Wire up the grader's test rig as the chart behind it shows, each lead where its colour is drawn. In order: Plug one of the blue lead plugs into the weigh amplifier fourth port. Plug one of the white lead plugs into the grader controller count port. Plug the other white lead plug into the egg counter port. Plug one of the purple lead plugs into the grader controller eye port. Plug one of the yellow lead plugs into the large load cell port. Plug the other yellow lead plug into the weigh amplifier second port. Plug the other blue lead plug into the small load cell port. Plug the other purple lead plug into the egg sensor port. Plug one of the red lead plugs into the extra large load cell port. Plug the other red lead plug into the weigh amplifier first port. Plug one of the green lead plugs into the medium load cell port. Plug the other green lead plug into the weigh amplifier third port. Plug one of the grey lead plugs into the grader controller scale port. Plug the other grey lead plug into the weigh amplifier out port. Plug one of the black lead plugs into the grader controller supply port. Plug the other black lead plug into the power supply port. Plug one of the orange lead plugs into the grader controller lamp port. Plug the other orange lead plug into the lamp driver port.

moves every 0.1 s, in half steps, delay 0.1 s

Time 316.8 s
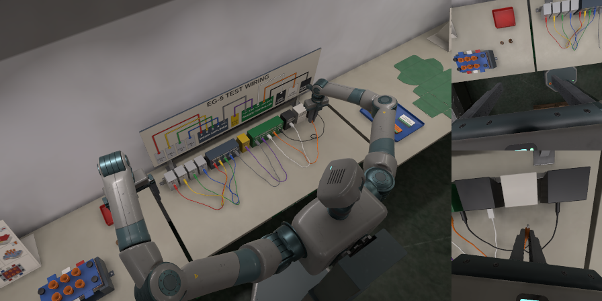C555 R610862552500600499592500539011e666772492 L417746362500600500585500553128e452703288

R477544531502466502500
R490526518502480502500
hold
R502502500
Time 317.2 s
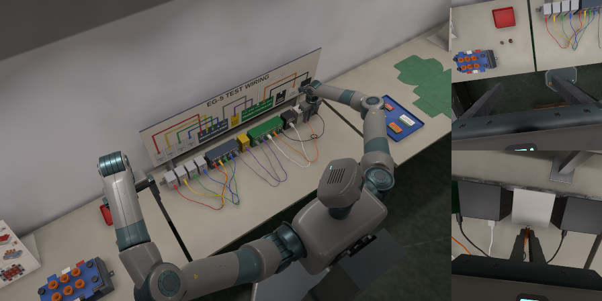C555 R607868556500600500585500552011e660775493 L417746362500600500585500553128e452702288

hold
hold
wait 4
R500496504
R496496510
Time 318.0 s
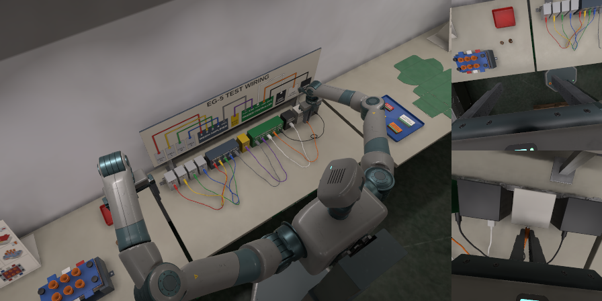C555 R607868556500600500585500552011e660775493 L417746362500600500585500553128e452702288

R492498514
R492498514
R490498514
R492498514
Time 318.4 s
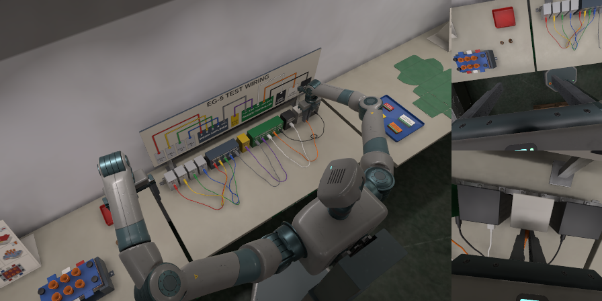C555 R606868558500600500585501553011e656776494 L417746362500600500585500553128e452702288

R492496514
R492496516502502500500
R490496518
R489498522
